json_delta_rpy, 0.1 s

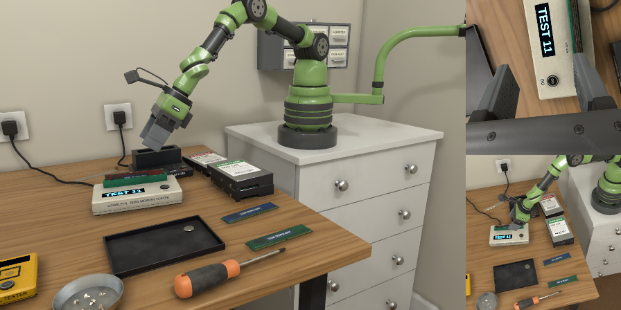R 407 -288 149, 34 -46 -82, -80 -60 0, 60. Camera 1043 106 332, -91 -30 -29, -31 95 -1

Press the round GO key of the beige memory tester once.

{}
